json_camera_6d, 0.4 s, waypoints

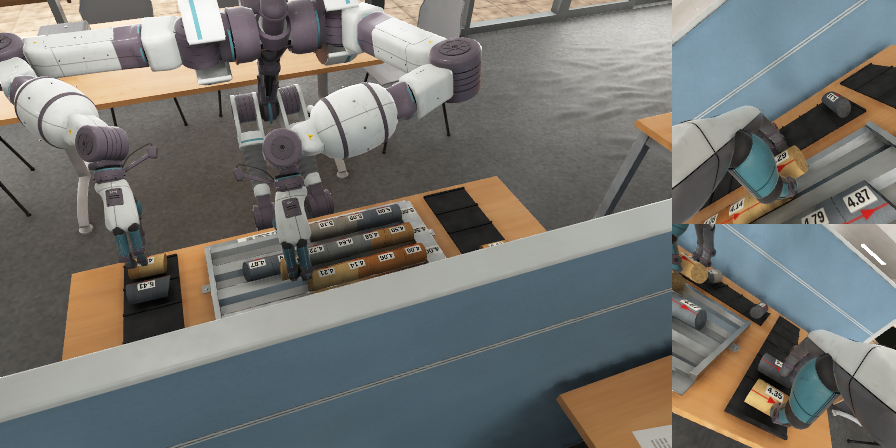R -459 61 1065, 3 78 63, 27 60 -75, 49, tips 21 23 153, 30 92 155, 6 93 155. L -93 89 1010, 3 77 63, -30 -59 75, 41, tips 21 -26 153, 30 -87 155, 6 -88 154. Base. Camera 873, -1 -71 -71
{"right": {"position": [-0.459, 0.061, 1.065], "rotation": [0.963, -0.190, 0.190, 0.267, 0.600, -0.754], "gripper": 0.049, "thumb": [0.021, 0.023, 0.153], "index": [0.030, 0.092, 0.155], "middle": [0.006, 0.093, 0.155]}, "left": {"position": [-0.093, 0.089, 1.010], "rotation": [-0.953, 0.216, -0.213, -0.301, -0.595, 0.746], "gripper": 0.041, "thumb": [0.021, -0.026, 0.153], "index": [0.030, -0.087, 0.155], "middle": [0.006, -0.088, 0.154]}, "base": [0.000, 0.000, 0.000]}

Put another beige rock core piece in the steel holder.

{"right": {"position": [-0.457, 0.081, 1.089], "rotation": [0.966, -0.184, 0.185, 0.259, 0.601, -0.756], "gripper": 0.049, "thumb": [0.021, 0.023, 0.153], "index": [0.030, 0.093, 0.155], "middle": [0.006, 0.093, 0.155]}, "left": {"position": [-0.093, 0.113, 1.032], "rotation": [-0.956, 0.210, -0.207, -0.293, -0.596, 0.747], "gripper": 0.026, "thumb": [0.024, -0.057, 0.144], "index": [0.030, -0.066, 0.149], "middle": [0.006, -0.079, 0.151]}, "base": [0.000, 0.000, 0.000]}
